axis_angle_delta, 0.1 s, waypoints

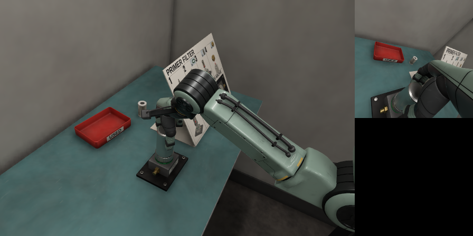R 448 -172 146, 0 0 -100, 48 -88 0, 54, tips 20 19 148, 31 93 150, 8 93 150, -14 48 80. Camera 326 337 636, 14 -77 -63, -96 -25 9

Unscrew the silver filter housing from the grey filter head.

position: 0.2 0.0 0.0; rotation: 0.00 0.01 -1.00 33.0; gripper: 5.5; thumb: 0.0 0.0 0.0; index: 0.0 0.0 0.0; middle: 0.0 0.0 0.0; ring: 0.0 0.0 0.0
